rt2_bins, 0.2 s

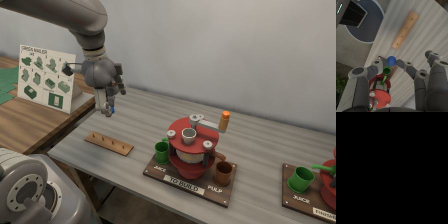R 383 95 267, 3 3 -100, 77 64 4, 22, tips 0 -24 176, 30 95 176, 0 21 178, -30 95 176. Base. Camera 96 -404 658, 60 51 -61, 63 -78 -3

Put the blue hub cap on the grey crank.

0 142 95 157 129 127 114 242 128 128 128 128 128 128 128 128 128 128 128 128 128 128 128
